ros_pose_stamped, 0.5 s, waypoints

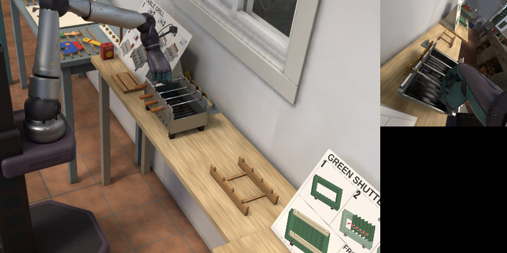R 526 10 129, 10 0 -99, -3 -100 0, 0, tips 19 38 107, 20 52 108, 6 45 65, -10 42 57, -22 41 52. Base. Camera -275 -1458 1171, 43 68 -59, 87 -48 8
pose: {position: {x: 0.5264, y: 0.0098, z: 0.1286}, orientation: {x: -0.999, y: 0.017, z: -0.051, w: 0.000}}
gripper: {position: 0.0000}
thumb: {thumb_x: 0.0188, thumb_y: 0.0376, thumb_z: 0.1066}
index: {index_x: 0.0198, index_y: 0.0519, index_z: 0.1081}
middle: {middle_x: 0.0063, middle_y: 0.0446, middle_z: 0.0648}
ring: {ring_x: -0.0104, ring_y: 0.0423, ring_z: 0.0571}
little: {little_x: -0.0218, little_y: 0.0410, little_z: 0.0523}
base: {forward: 0.0000, left: 0.0000, turn_left: 0.000}

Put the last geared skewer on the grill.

pose: {position: {x: 0.5262, y: 0.0098, z: 0.1136}, orientation: {x: -0.999, y: 0.019, z: -0.050, w: 0.001}}
gripper: {position: 0.0002}
thumb: {thumb_x: 0.0186, thumb_y: 0.0409, thumb_z: 0.1049}
index: {index_x: 0.0198, index_y: 0.0491, index_z: 0.1059}
ring: {ring_x: -0.0101, ring_y: 0.0421, ring_z: 0.0572}
little: {little_x: -0.0212, little_y: 0.0401, little_z: 0.0529}
base: {forward: 0.0001, left: 0.0000, turn_left: 0.000}
